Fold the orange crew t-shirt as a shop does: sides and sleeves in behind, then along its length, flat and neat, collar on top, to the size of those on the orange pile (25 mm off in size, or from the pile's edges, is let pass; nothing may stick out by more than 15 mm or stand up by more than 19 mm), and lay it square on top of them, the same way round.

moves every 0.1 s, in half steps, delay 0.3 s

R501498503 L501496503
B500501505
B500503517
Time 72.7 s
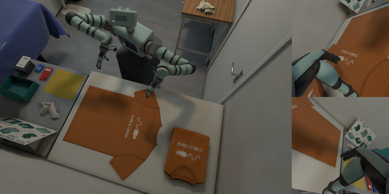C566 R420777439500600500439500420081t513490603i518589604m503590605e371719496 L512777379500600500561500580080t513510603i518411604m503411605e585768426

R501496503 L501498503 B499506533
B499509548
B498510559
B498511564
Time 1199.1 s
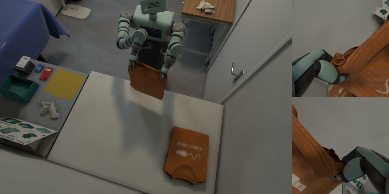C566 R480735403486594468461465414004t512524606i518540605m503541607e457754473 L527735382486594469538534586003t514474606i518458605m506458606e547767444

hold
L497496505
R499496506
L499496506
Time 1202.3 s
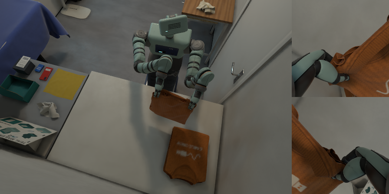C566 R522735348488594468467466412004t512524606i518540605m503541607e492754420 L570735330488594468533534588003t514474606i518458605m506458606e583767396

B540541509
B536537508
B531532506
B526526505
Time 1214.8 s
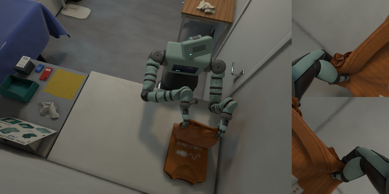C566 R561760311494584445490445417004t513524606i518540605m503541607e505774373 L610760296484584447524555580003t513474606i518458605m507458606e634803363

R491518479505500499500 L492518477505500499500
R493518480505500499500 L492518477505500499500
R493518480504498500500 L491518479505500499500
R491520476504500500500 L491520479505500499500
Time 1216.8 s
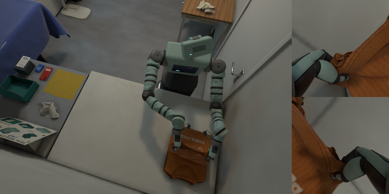C566 R552790281496594466490465407004t513524606i518540605m503541607e507776373 L601790266490594467527535590003t513474606i518458605m506458606e634797360

R491522479505500499500 L491520479
R493520480504500500500 L493520480503500499500
R493520480504500500500 L493518480504500498500
R492518482504498500500 L494518483505500499500
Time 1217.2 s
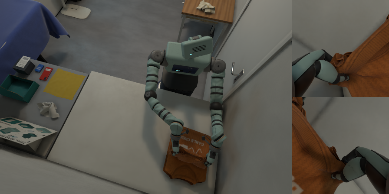C566 R550797275497595469490469405004t513524606i518540605m503541607e511775372 L599797260491595470528531591003t513474606i518458605m506458606e632793358

R494514487503498499500 L494514487504500500500
R496508495 L497506494
R499500502500500500500
hold
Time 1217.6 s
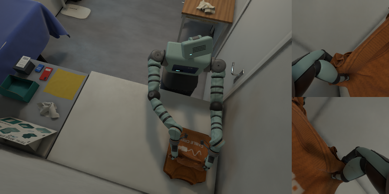C566 R549801271497596473491473404004t513524606i518540605m503541606e517773371 L598801255492596473528528592003t513474606i518458605m506458606e630788356

L499496506501500498500
hold
R497496505 L500496504
hold
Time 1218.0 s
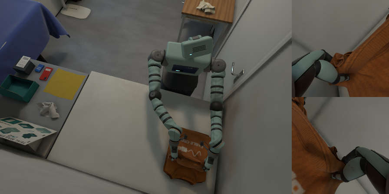C566 R549803269498596473491473404004t513524606i518540605m503541606e519773371 L598803254492596474528527592003t514474606i518458605m506458606e629786355

hold
hold
R500498504
R500502500503500499500 L501500498
R500504493 L500506493503500499500
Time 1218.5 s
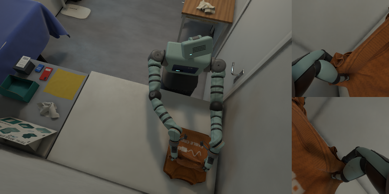C566 R548803269498596473491473404004t513524606i518540605m503541606e519773371 L598803254492596474528527592003t514474606i518458605m506458606e629785355

R501506491503500499500 L501508491
R500506496502500501500 L501506494
R499502502 L501500498500500500500
hold
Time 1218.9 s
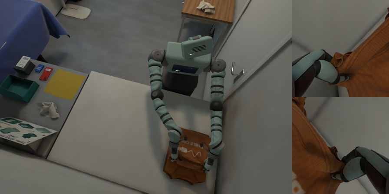C566 R548804268498597475491474404004t513524606i518540605m503541606e523771371 L598804253492597475528526592003t514474606i518458605m506458606e628782354

hold
hold
hold
hold
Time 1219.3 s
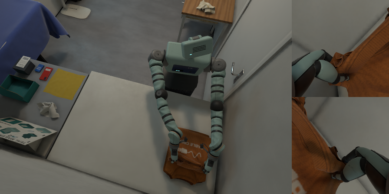C566 R549805266498597475491475404004t513524606i518540605m503541606e529768371 L598805251492597476528525593003t514474606i518458605m506458606e627778354

L499496509
L501498510
hold
hold
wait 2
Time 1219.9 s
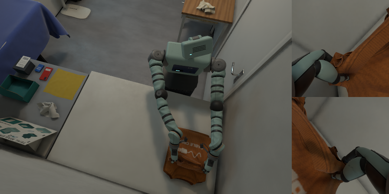C566 R549805266498597475491475404004t513524606i518540605m503541606e529768371 L598805251492597476528526592003t514474606i518458605m506458606e628780354

R498494508e503498499 L500494507
Re491508495 L500492507e498502496
R498492511e477520492 Le498514492
Re470528488 L499494506e500526488
Re472532484 Le501534487
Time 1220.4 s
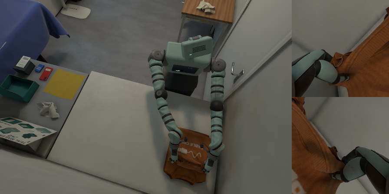C566 R549805266498597475491475404004t513524606i518540605m503541606e529768371 L598805251492597476528525593003t514474606i518458605m506458606e628780354

Re473536482 Le501540482
Re477536480 L500492504e499542478
Re480536479 Le497542477
Re484536479 Le495538476
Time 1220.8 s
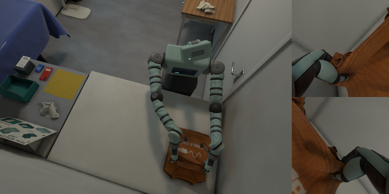C566 R549805266498597475491475404004t513524606i518540605m503541606e522774368 L598805252492597476528525593003t514474606i518458605m506458606e628787352

Re489536480 Le495536476
Re491534479 L500494504e493536475
Re492534477 Le493536475
R500496504e496532479 L498496503e493530475
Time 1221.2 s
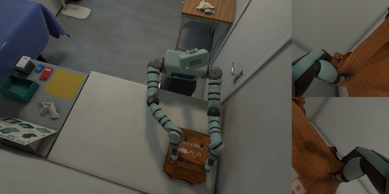C566 R549805266498597475491475404004t513524606i518540605m503541606e515783364 L598805252492597476528525593003t514474606i518458605m506458606e628798348

R498498503e498526483 Le493524480
Re501518487 L500496504e493516484
R500498504e503514490 L500498504e495510488
Re506508494 L500500504e498504492
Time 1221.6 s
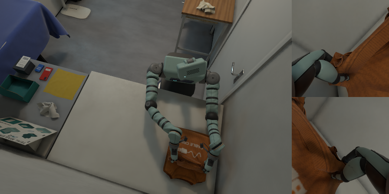C566 R548805266498597475491475404004t513524606i518540605m503541606e512791360 L598805252493597476528525593003t514474606i518458605m506458606e627807343

hold
hold
hold
hold
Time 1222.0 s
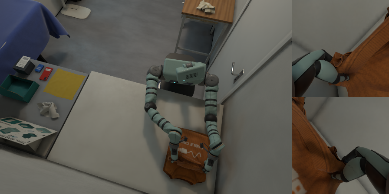C566 R549805266498597475491475404004t513524606i518540605m503541606e511794357 L598805252492597476528525592003t514474606i518458605m506458606e626811341

hold
hold
R497504498504500500500 L499502497505500499500
R496508495510500499500 L497506494509500496500
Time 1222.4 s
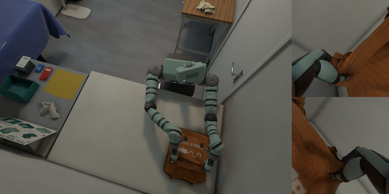C566 R549805266498597475491475404004t513524606i518540605m503541606e511794357 L598805252492597476528525592003t514474606i518458605m506458606e626811341

R495510493510500499500 L496510491509500496500
R495510493509500501500 L496510491508500498500
R495510493507500500500 L495508493508500498500
R499510495505500499500 L497510494505500499500
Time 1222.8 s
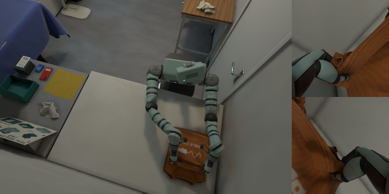C566 R548806266498598479491479403004t513524606i518540605m503541606e513793357 L598806251494598479529522593003t514474606i518458605m506458606e625808340

R496510495504500500500 L497510494504500500500
R496510495504500500500 L497510494504500500500
R497506498 L497508498
R497504501
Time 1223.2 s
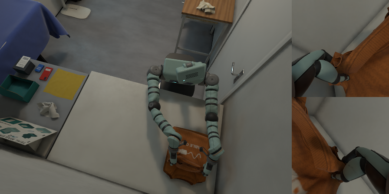C566 R547809263499599485491485402004t513524606i518540605m503541606e518790357 L597809248495599485529515595003t514474606i518458605m506458606e624802339

hold
hold
hold
hold
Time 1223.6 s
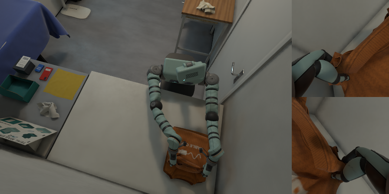C566 R547810262499599487491487401004t513524606i518540605m503541606e521788357 L597810247495599487529514595003t513474606i518458605m506458606e624799339

hold
hold
L501498503
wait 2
L498502503
Li498518491
R500500504t502525491i498488495m501494496 L499504502t502475490i499512494m498507495
R500500504497500501500t500508497i500507501m500510500 L500506500499500497500t500493497i500494500m498493499
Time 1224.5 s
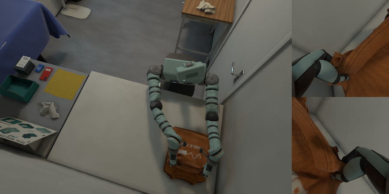C566 R547810262499599487491487401004t513524606i518540605m503541606e522789357 L597809247495599487529514595003t513474606i518458605m506458606e624799339

R501498503t500491499i500524501m500521500 Lt499511499i501479501m498480500
Rt500485499i500525500m501522499 L499502502t500517499i501476499m498477499
R498496503t500481499i499524497m501517498 L499498502t499520499i501477498m498479498
R497494505t500485499i500511499m501511499 L498492503t500516499i500489499m499489499
R498492503498500499500t500490499i500503500m500505500 L498492503497500501500t500511499i500497500m500496500
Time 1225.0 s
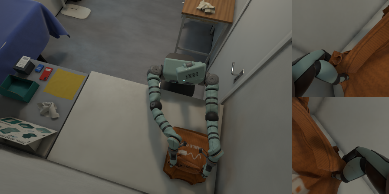C566 R547810262498599486491486401011t513526605i518548606m503550607e521789357 L597810247497599487529513595010t513473604i517450606m505450606e623799339

R497492501t499494499 L497492501t500505500
R497494498497500501500t499500500i500499500 L498492496497500501500t500496500i500503500
R495492497t500509501i500497500m500498500 L498492496t501484500i500507500m500503500
R495490497496500500500t501518500i500492499m500495499 L498492496497500501500t501475497i500513498m500506499
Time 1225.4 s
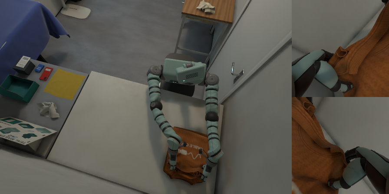C566 R547810261498599486491486401048t513508604i518570605m504567605e522788357 L596810246497599487529514595049t513492604i517430605m503431605e623798339

R495490497494498499500t502525497i500486498m500492498 L498488496495500501500t501476496i500513498m500508499
R494492494493498500500t500498500i500502500m500502500 L496490495492500502500t501487498m500507499
R494490494492498502500 L494490494492500502500t500498500i500503500m500505500
R493490496490498501500i500509501 L497490494491500504500t500503502i500500501m500504500
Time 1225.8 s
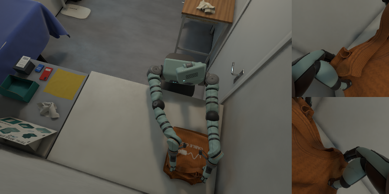C566 R546808258498599484491484402041t513512604i518566605m504566605e526785358 L596809243496599485529516594034t513482604i517437605m504434605e622792339

R493490496488498500500 L497488494489500503500t499504502
R494490494487496502500 L494488494486500504500t499503502
R494490494486496501500 L494490494486500504500m500501501
R494492494487498499500 L497492494486500504500t500501500
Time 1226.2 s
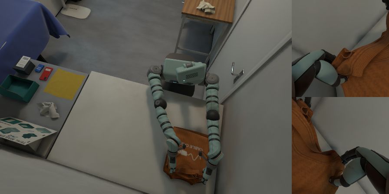C566 R545806255498598478492478403042t513513604i518567605m504567605e528782358 L595807240494598479529522593016t514472602i517445604m504441604e622789339

R491494495487498499500 L497492494486500504500m500501501
R493492496486498501500 L497494494486500504500
R492494493486498501500 L495494493486500504500m500501500
R494496499488498500500 L497496498489500503500i500500501
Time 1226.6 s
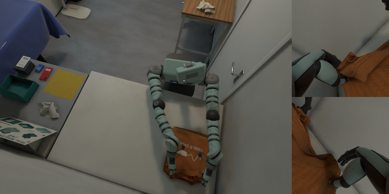C566 R545805252498595470495470405045t513511604i518568605m504568605e526784358 L594805237492595471528530591019t513476604i517444605m504443605e622790339

R497498505 Lt500503501i500498501m500499500
Lt500508501i500493501m500493500
Lt500513500i500488500m500488500
hold
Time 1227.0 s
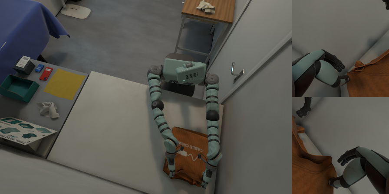C566 R543803248498591459496459409045t513511604i518568605m504568605e523787358 L593804233489592461527540587019t513476604i517444605m504444605e622791339

hold
hold
L500498512
hold
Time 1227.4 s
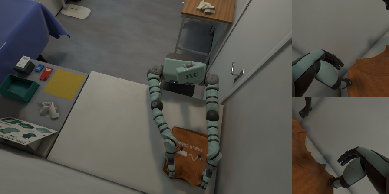C566 R543804248498591459497459409045t513511604i518568605m504568605e523787357 L593804233489591461527541587040t513487604i517434606m504434605e622792339

hold
R499482513 L500482512
R499468518501500498500 L501468514501500503500
R500468523504502498500 L504466521503500502500
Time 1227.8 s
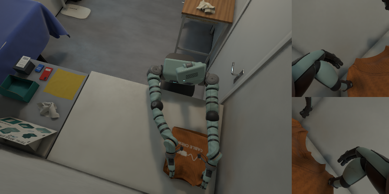C566 R543804248498591459497459409045t513511604i518568605m504568605e523787357 L593804233489591461527541587045t513489604i517432605m504432605e622793339

R503472527507502500500 L506472526505500499500
R504476525507502500500 L506476526506500497500
R504478525507502500500 L506476526508500498500
R505476531512502500500 L506476529511500497500
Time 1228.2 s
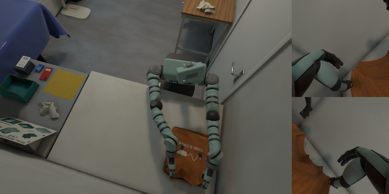C566 R543800249499592460496460409045t513511604i518568605m504568605e521785358 L593800234488591462526540588045t513489604i517432605m504432605e623791339

R507474536514502499500 L508474534514500496500
R508476539514502499500 L510474538514500496500
R508478539514502499500 L509476540514500496500
R509480540514502499500 L509480540515500495500
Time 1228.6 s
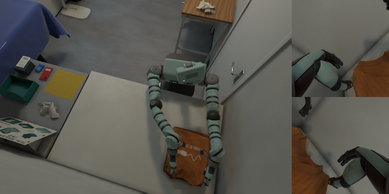C566 R545795253498594465494465406045t513511604i518568605m504568605e521782358 L594795238490594467527535590045t513489604i517432605m504432605e623791339

R511480541516502500500 L509482540517500494500
R511482541517502498500 L509482540517500494500
R511484541517502498500 L509482540516500496500
R507488536514502499500 L508486534514500496500
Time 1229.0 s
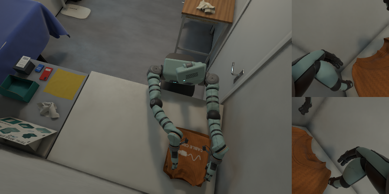C566 R547790262499597477493477403045t513511604i518568605m504568605e521780358 L597790247493597478528523593045t513489604i517432605m504432605e623790339

R505490531512502500500 L506490529511500497500
R503492527510500499500 L506492526509500496500
R504492525508500498500 L505492524509500496500
R502494517504500500500 L502494517
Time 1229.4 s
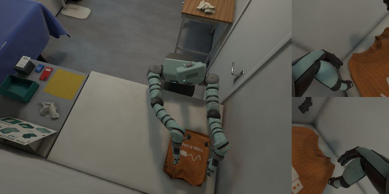C566 R550787269499599489491489401045t513511604i518568605m504568605e523777359 L599787254496599489529511595045t513489604i517432605m504432605e622787339

hold
hold
hold
hold
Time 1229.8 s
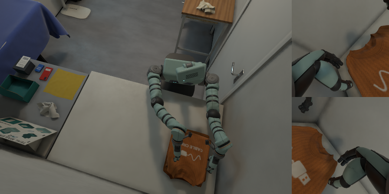C566 R551786273500600494491494401045t513511604i518568605m504568605e523776359 L600786258498600495529505596045t513489604i517432605m504432605e622787340

hold
R498498508 L500496504
L498496503
hold
R499498506
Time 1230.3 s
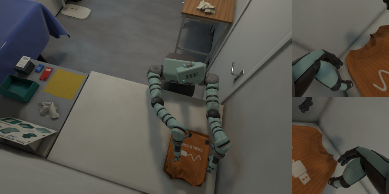C566 R551786273499600495491495401045t513511604i518568605m504568605e523776359 L600786258498600496529505596045t513489604i517432605m504432605e622787340

hold
hold
R487502502497492498500
R475506499491484495500e453524494
R469506498489480496500
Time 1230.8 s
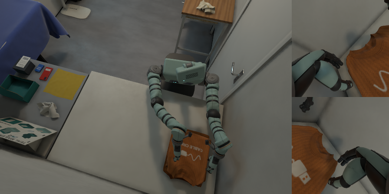C566 R551786274499600495491495401045t513511604i518568605m504568605e523777359 L600786258498600495529505596045t513489604i517432605m504432605e622786340

R467506497490480497500
R470506496490480497500
R471506497489480496500
R471506497489480496500
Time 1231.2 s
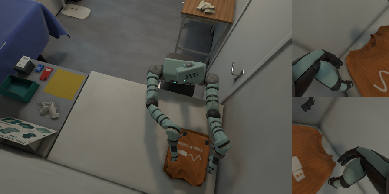C566 R545788272502599488502488401045t513511604i518568605m504568605e514781358 L600786258498600495529505596045t513489604i517432605m504432605e622786340

R470506496491480495500
R471508495491480495500
R471506495490480497500
R471506495489480496500
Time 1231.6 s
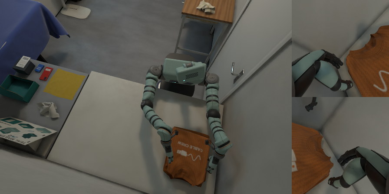C566 R539790270508598481517480403045t513511604i518568605m504568605e505787359 L600786258498600495529505596045t513489604i517432605m504432605e622786340

R472508496489480496500
R471516495490482497500
R471526495490482497500
R472532496490480497500
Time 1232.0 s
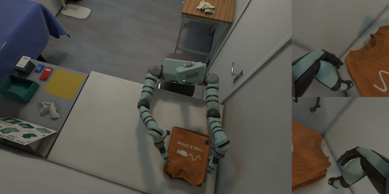C566 R533792268514596475531472409045t513511604i518568605m504568605e499792360 L600786258498600495529505596045t513489604i517432605m504432605e622786340

R472532496490480497500
R472530496490482494500
R472530496490482494500
R471530495490480497500
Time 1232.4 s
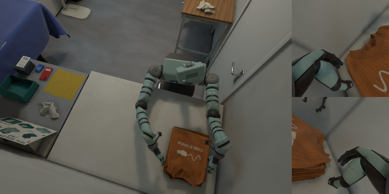C566 R527798266520594471543465417045t513511604i518568605m504568605e495798361 L600786258498600495529505596045t513489604i517432605m504432605e622786340

R472530496489480498500
R472530496490482497500
R474528497490482497500
R486516501
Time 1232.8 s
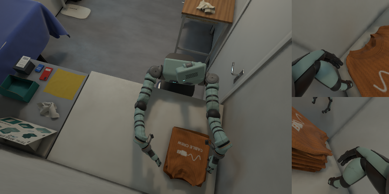C566 R520805264528590467554457427045t513511604i518568605m504568605e493802362 L600786258498600495529505596045t513489604i517432605m504432605e622786340

hold
hold
R502496508500500500500
hold
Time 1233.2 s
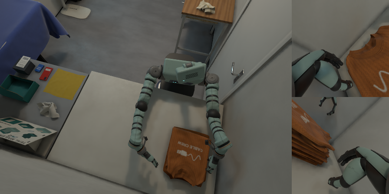C566 R516811262533588466560452436045t513511604i518568605m504568605e495801361 L600786258499600495529505596045t513489604i517432605m504432605e622786340

L499498502t500497500i500503500m500503500
L495504493492500502500t500491500i500508500m500509500
L490512481486500504500t500488500i500512500m500512500
R501498505 L490514473485500505500t500489500i500512500m500512500
L490514473484500504500t500491500i500506500m500506500
